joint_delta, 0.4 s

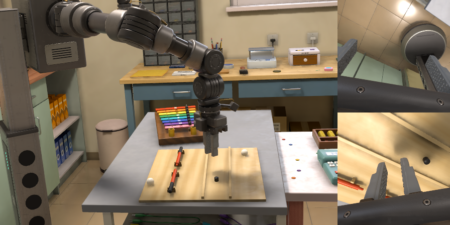R joints 87 81 -118 85 -60 2 -92, 358 -651 880, 0 0 -100, 11 -99 0, 23. L joints 129 38 -124 110 -72 25 136, 497 308 1156, 0 0 -100, -34 -94 0, 110. Torso joints 815. Base. Camera -386 -1871 1413, 43 86 -27, 89 -46 -7

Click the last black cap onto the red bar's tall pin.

R452503487374551569397500 L500500500499500500499500 B500500500
